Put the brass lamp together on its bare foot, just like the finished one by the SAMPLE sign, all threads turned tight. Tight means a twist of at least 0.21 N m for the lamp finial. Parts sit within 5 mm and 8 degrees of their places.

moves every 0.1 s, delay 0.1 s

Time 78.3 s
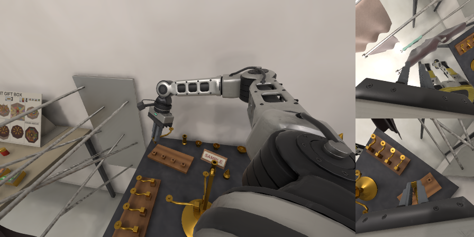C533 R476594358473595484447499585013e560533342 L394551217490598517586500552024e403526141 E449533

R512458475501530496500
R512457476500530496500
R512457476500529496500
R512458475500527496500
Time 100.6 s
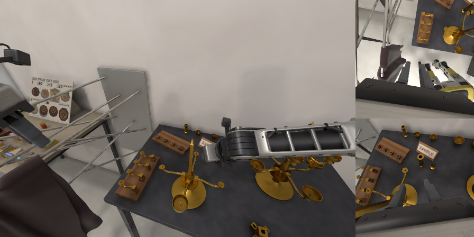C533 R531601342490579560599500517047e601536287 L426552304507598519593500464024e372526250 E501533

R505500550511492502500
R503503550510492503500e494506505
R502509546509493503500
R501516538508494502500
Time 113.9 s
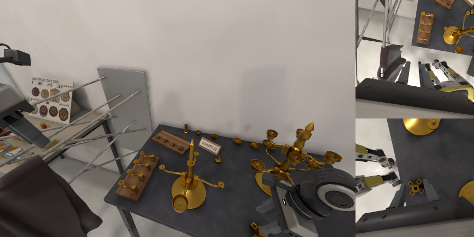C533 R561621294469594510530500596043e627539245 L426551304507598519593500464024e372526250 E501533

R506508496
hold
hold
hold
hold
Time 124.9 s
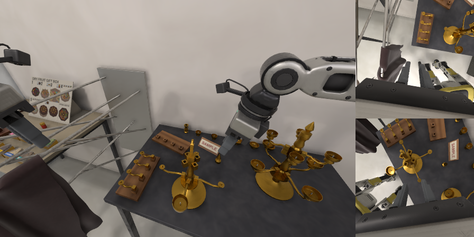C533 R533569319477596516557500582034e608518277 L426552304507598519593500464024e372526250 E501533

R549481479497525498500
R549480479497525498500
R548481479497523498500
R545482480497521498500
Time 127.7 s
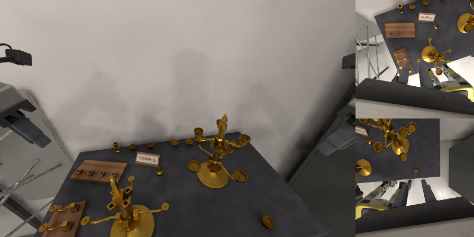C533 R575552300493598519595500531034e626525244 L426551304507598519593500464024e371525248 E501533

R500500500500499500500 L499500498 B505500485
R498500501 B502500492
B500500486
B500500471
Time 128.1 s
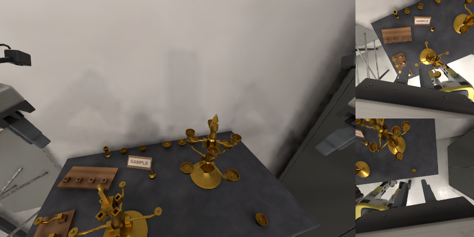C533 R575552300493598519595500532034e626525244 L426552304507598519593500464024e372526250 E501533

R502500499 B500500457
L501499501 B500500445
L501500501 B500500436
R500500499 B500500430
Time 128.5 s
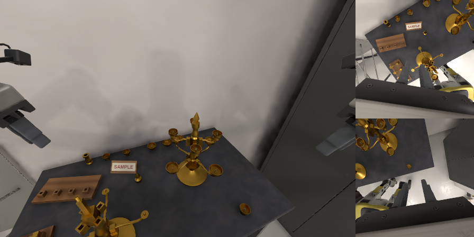C533 R575552300493598519595500532034e626525246 L426551304507598519593500464024e371526247 E501533

B500500428
R500500500500501500500 B500500429
B500500433
B500500440
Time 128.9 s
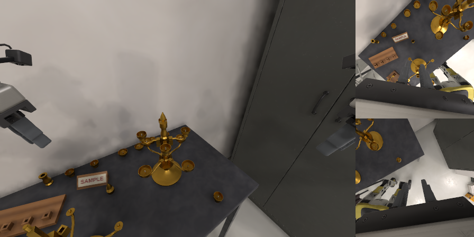C533 R575552300493598519595500531034e626525246 L426552304507598519593500464024e371525247 E501533

B500500450
B500500463
B500500477
L499500499 B500500490
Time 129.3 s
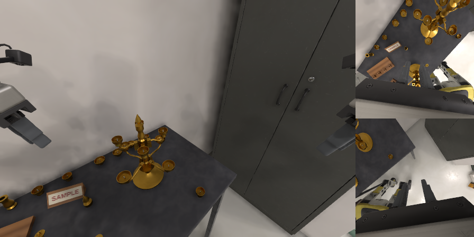C533 R575552300493598519595500531034e626525244 L426551304507598519593500464024e371525250 E501533

R499500501500499500500
hold
hold
R500500500
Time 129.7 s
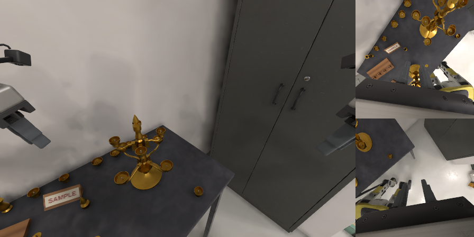C533 R575552300493598519595500532034e626525243 L426552304507598519593500464024e372526250 E501533

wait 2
E508500
E531500
E564500
E596500
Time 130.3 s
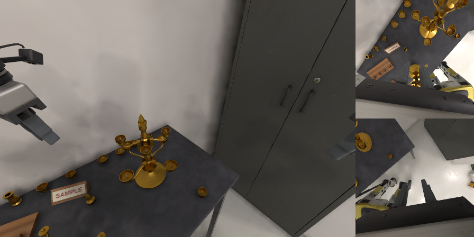C533 R582552291495598520598500522034e627525229 L435551312509598518589500454024e375526264 E508533

E618500
E625500
E614500
E588500
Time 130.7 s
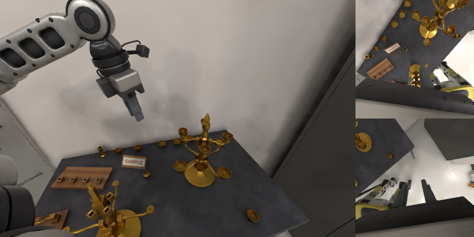C533 R603552242506598520596500471034e611525165 L484551332517598511554500416024e409526321 E537533

E553500
hold
hold
hold
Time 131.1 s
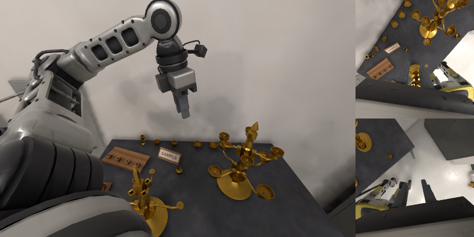C533 R603552223509598518589500454034e598525146 L503551333519598508538500408024e427526335 E548533

hold
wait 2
L504513513500499500540
L508526527500498499540
L510534535501498499529
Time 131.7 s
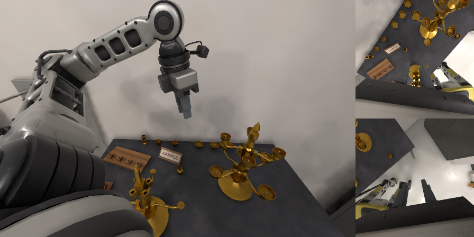C533 R603552222509598518589500454034e597525146 L504554335519598508539500408039e427526336 E548533

L511537538501498498500
L512538539501497498500
L512539540502496498500
L515539539502496497500
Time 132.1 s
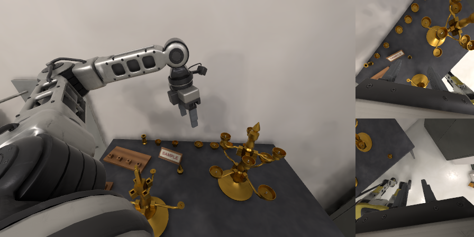C533 R603552222509598518589500454034e597525146 L509569351520597509542500409068e428530337 E548533

L517539537502496497500
L521539534502496497500e520501509
L524539532502495497500
L528539529502495497500
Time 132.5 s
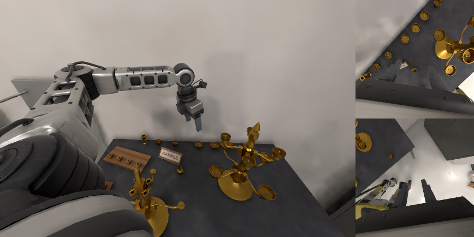C533 R603552222509598518589500454034e597525146 L518588369524596513548500412068e438532341 E548533

L531540526502496497500
L534539523502496498500
L536538521502496498500
L536537519502497497500e544514505
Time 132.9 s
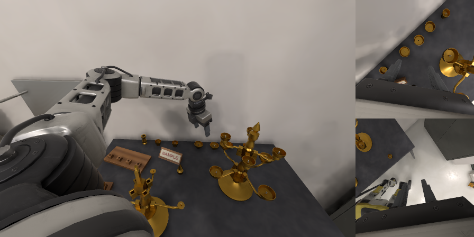C533 R603552222509598518589500454034e597525146 L530604379525595516553500415068e450535344 E548533

L534536518502497497500
L530532515
L525528512501498499500
L518523509
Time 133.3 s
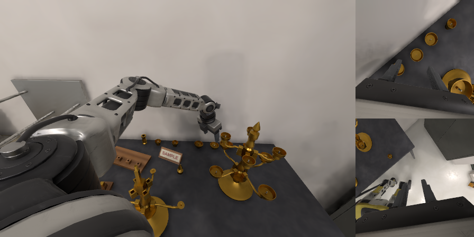C533 R603552222509598518589500454034e597525146 L544619386527594518557500418068e469542345 E548533

L512518506
L507510503
hold
hold
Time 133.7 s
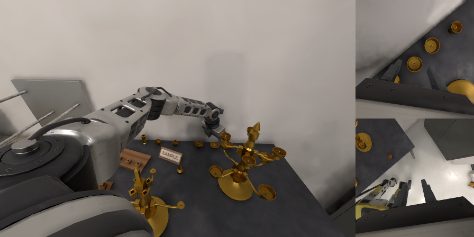C533 R603552222509598518589500454034e597525146 L549627389527594519558500418068e477548343 E548533

L500500500
hold
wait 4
L501508499
L503516499500500499500
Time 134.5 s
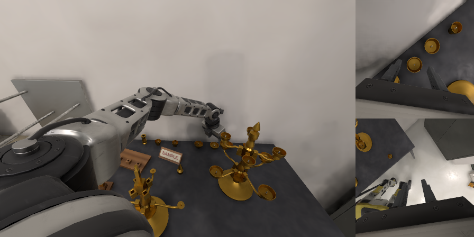C533 R603552222509598518589500454034e597525146 L550627389528594520558500418068e478548343 E548533

L503520500
L501518501
L500514500
L499509500
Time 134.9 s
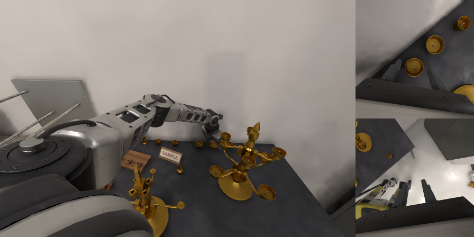C533 R603552222509598518589500454034e597525146 L551635389528594519558499418068e480553342 E548533

L500505500
L500503500
hold
hold
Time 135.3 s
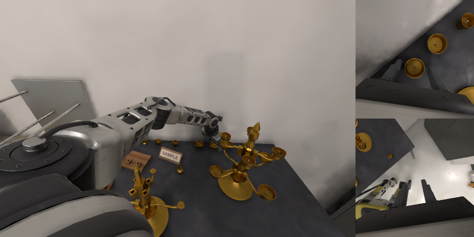C533 R603552222509598518589500454034e597525146 L550637389528594520558499418068e481555341 E548533

L500500500500500500487
hold
hold
hold
L500500500500500500460
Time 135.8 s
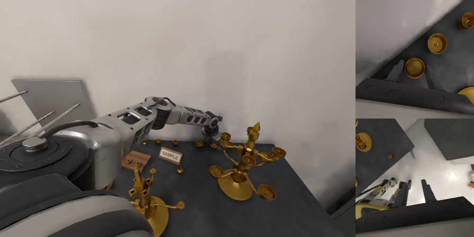C533 R603552222509598518589500454034e597525146 L550637389528594520558499418055e481555341 E548533

L500500500500500500460
L500500500500500500490
L500500500500500500490
L500499500500500500490
L500494500
L500487500e497488503
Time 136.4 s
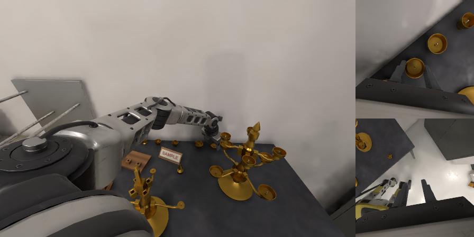C533 R603552222509598518589500454034e597525146 L550637389528594519558499418045e481555341 E548533

L500480500
L500477500
L499486500
L500495500
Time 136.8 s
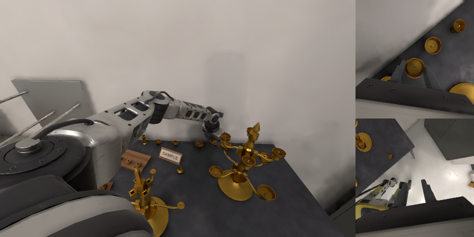C533 R603552222509598518589500454034e597525146 L550630389528594520558500418045e479550343 E548533

hold
hold
L490490492500505500500
L479480482500511500500
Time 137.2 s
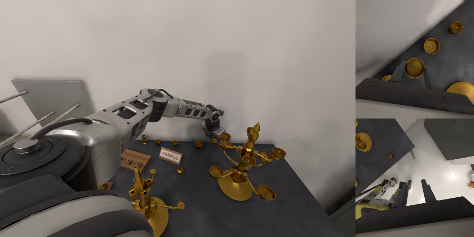C533 R603552222509598518589500454034e597525146 L550629389529594519557499418045e478549343 E548533

L472477472500519500500
L470480463500527500500
L472482458500532500500e455487499
L474483455500534500500
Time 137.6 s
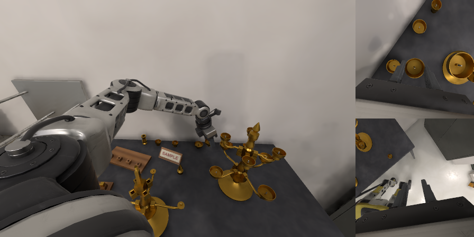C533 R603552222509598518589500454034e597525146 L538619376533594510528500404045e459543345 E548533

L476484455499536501500
L477485457499537501500
L479485459499537500500
L478485459500537500500
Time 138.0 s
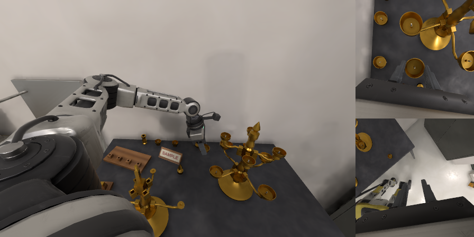C533 R603552222509598518589500454034e597525146 L526611355533594489468500405045e442539342 E548533

L478485459500537500500
L477486460499537501500e486494496
L477486460499536501500
L477485459500536500500
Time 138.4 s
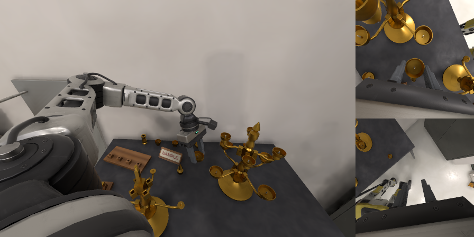C533 R603552222509598518589500454034e597525146 L518606339524594476428500431045e436538341 E548533

L475485457500537500500
L475486455500536500500
L476489454499532501500
L479492456499528501500
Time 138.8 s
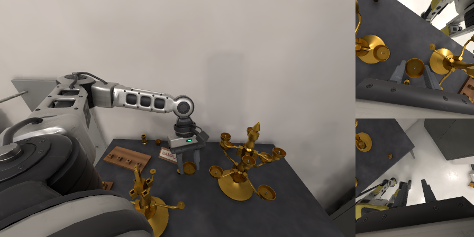C533 R603552222509598518589500454034e597525146 L507600320508594467403501477045e431537339 E548533

L485500461499522500500
L492507466500516500500
L496511475500509500500
L498511484e507500503
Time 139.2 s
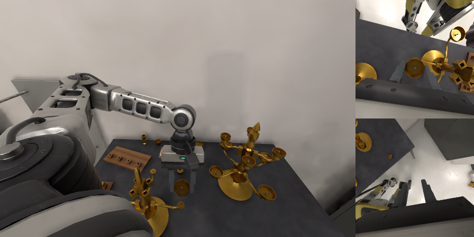C533 R603552222509598518589500454034e597525146 L501601303498594466400500508045e433538339 E548533

L499507492
hold
hold
hold
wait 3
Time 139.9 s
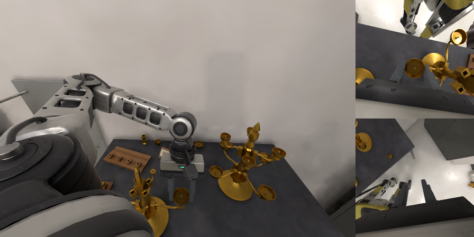C533 R603552222509598518589500454034e597525146 L501603301498594466400500507045e434538340 E548533

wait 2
L500507500500500501500
L500513500
L501513500
L501510501
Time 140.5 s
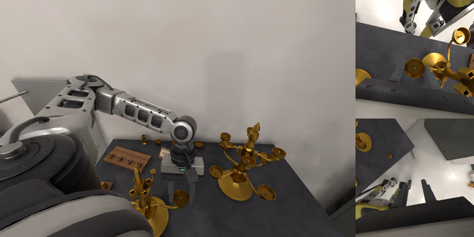C533 R603552222509598518589500454034e597525146 L501607301497594466400499507045e435539340 E548533

L500507501
L500506500
L500505500
L500504500
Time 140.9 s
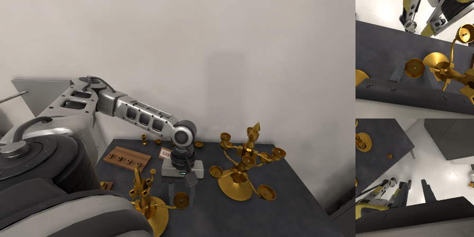C533 R603552222509598518589500454034e597525146 L501610301497594466400500507045e436540340 E548533

hold
hold
hold
L500500500500500500514
hold
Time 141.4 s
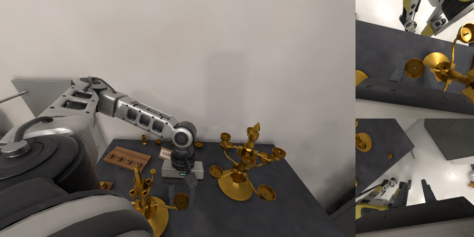C533 R603552222509598518589500454034e597525146 L501611301497594466400500507045e436540341 E548533

hold
hold
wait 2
L500484505500499500500
L501469512500495500509
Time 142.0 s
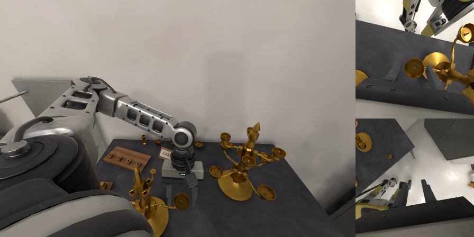C533 R603552222509598518589500454034e597525146 L501610302497594466400499507059e436540341 E548533

L505471527500486500500
L508483541500477500500
L512496548499470500500
L515506549500466500500
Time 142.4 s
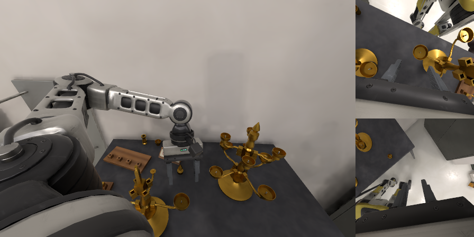C533 R603552222509598518589500454034e597525146 L504600315506594466402500482068e430537338 E548533

L516512547500465500500
L515514544500464500500
L515514542501464500500
L515514541501464500500e505499504
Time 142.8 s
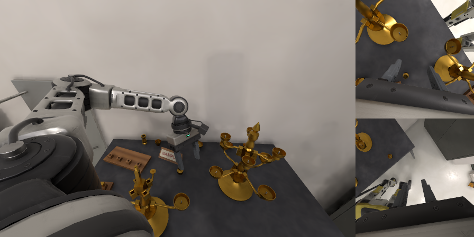C533 R603552222509598518589500454034e597525146 L511605336522594474425499434068e429538337 E548533

L514514540501464500500e508498504
L513514540501464500500
L513514541501464500500
L513514542501464500500
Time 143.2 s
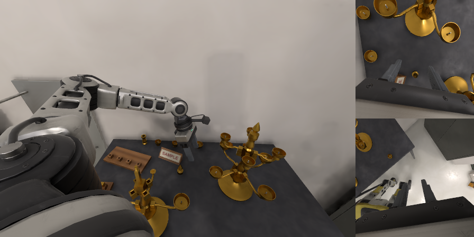C533 R603552222509598518589500454034e597525146 L517611353532594490471499404068e432539339 E548533

L514515543501464500500
L514515545501464500500
L513516546500466500500e527503508
L513517545500469500500e532504508
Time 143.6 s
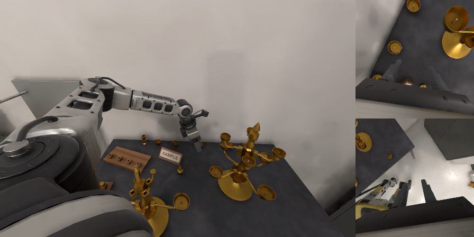C533 R603552222509598518589500454034e597525146 L523619375532594510531499405068e444541343 E548533

L511516540501476500500e530507506
L509515532501482500500e527509504
L507514523501489500500e522508502
L505512515501495500500
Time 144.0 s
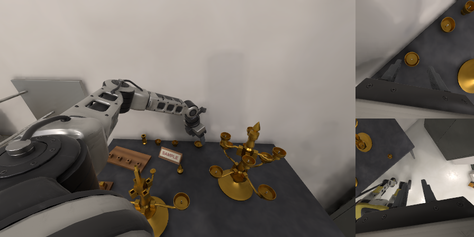C533 R603552222509598518589500454034e597525146 L528625390528594519557500418068e456544345 E548533

L502507508
L501502503
L500500500500500500500
L500500499
hold
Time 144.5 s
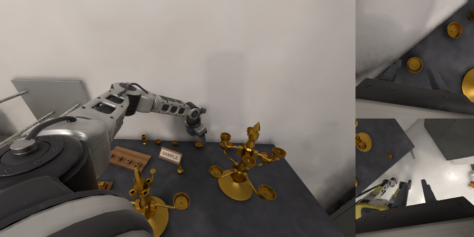C533 R603552222509598518589500454034e597525146 L528627392527594520558500418068e458545345 E548533

hold
hold
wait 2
L501508500
L503516500500500499500
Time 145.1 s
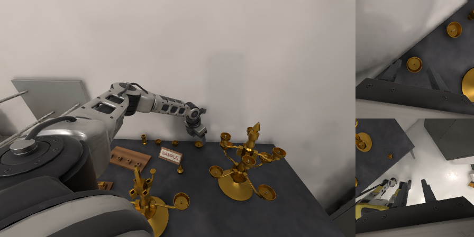C533 R603552222509598518589500454034e597525146 L528627392527594520558500419068e458545345 E548533

L503520500
L501518500
L500513500
L500509500
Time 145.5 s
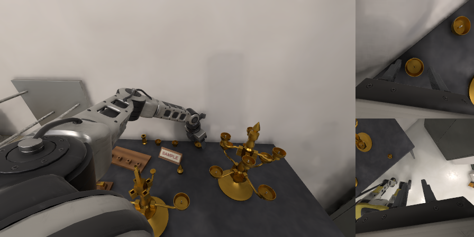C533 R603552222509598518589500454034e597525146 L529636392528594520558500419068e461549345 E548533

L500505500
L500503500
hold
hold
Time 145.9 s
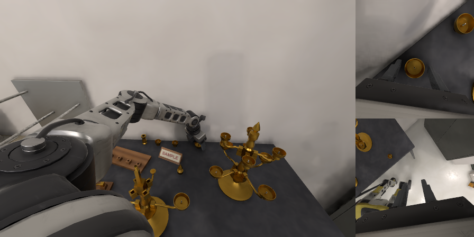C533 R603552222509598518589500454034e597525146 L529638392528594520558500418068e462551344 E548533

L499499501500500500487
hold
L500500500
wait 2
L500500500500500500460
